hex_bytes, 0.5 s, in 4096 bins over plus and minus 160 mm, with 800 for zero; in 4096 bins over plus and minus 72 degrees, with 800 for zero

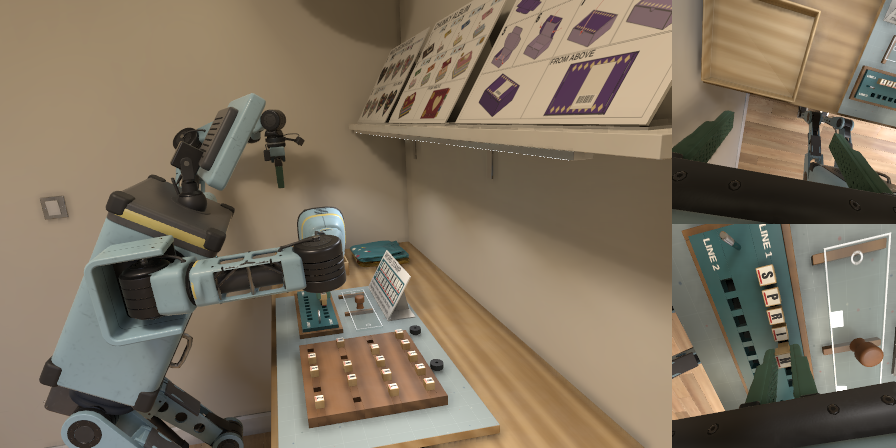R -73 473 1115, -1 100 0, 99 1 17, 16. L -208 202 1473, 0 100 0, 16 0 -99, 110. Base. Camera 554, -2 24 97, 100 8 0

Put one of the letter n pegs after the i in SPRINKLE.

7FD7F485880080082BFFF800800800800800800000800800800
